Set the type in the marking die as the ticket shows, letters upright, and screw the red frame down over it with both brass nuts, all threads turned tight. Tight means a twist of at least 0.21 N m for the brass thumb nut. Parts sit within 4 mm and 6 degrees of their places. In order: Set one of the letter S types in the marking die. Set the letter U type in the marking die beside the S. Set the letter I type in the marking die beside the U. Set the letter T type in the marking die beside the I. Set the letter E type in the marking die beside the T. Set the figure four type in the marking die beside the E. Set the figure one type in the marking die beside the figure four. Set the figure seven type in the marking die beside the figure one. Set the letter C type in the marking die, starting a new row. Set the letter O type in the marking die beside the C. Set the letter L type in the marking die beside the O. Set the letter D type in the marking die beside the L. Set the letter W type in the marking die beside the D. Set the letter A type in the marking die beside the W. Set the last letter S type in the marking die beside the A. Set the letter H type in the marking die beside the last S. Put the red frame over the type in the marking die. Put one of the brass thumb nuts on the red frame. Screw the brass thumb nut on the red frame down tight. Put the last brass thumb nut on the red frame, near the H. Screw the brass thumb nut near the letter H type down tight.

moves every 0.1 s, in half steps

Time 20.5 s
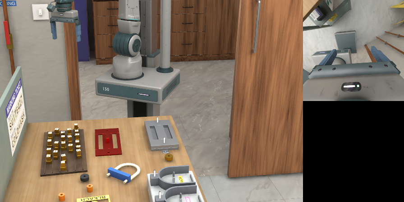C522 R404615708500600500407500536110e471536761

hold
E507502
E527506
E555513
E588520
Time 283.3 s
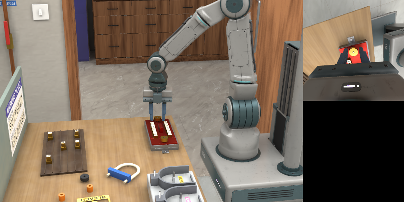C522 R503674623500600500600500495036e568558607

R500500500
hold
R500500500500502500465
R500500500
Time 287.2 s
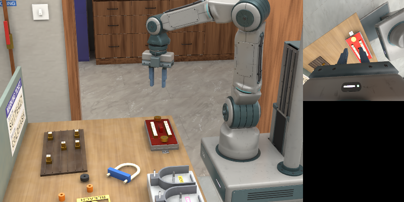C522 R503638623500600500596500471035e573559574

done
